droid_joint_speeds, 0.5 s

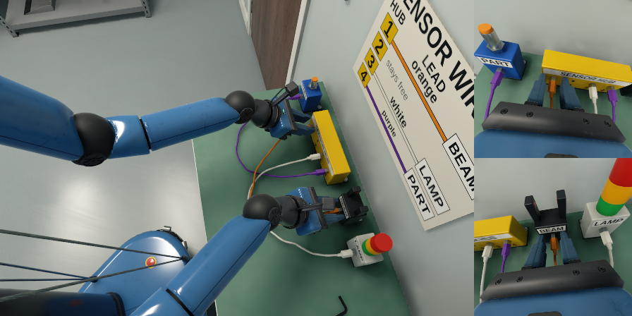R joints -29 19 60 134 41 61, 664 -18 62, 81 -10 -58, -12 -99 0, 30. L joints 4 17 64 24 -30 151, 705 215 61, 79 -15 -59, -18 -98 1, 30. Torso joints 802. Base. Camera 394 -127 777, 13 40 -91, 94 -35 -2

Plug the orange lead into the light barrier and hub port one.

[-0.13, -0.27, 0.64, 0.14, 0.36, -0.20, 0.44, 0.05, -0.31, 0.67, -0.13, -0.35, 0.15, 0.44, 0.000, 0.000, 0.000, 0.000]
